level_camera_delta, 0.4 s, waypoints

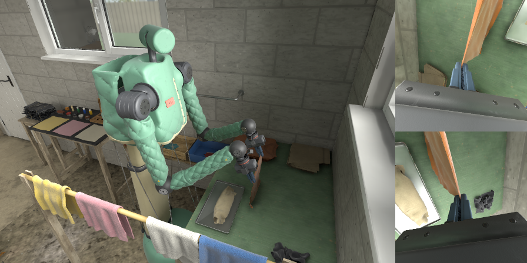R 245 929 963, 39 91 -17, 84 -42 -35, 3. L 337 928 1183, 39 90 -17, -83 43 35, 3. Base. Camera 1974, -3 53 85, 100 6 0

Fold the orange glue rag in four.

R521517490501500504501 L521518491502500504501 B500500500
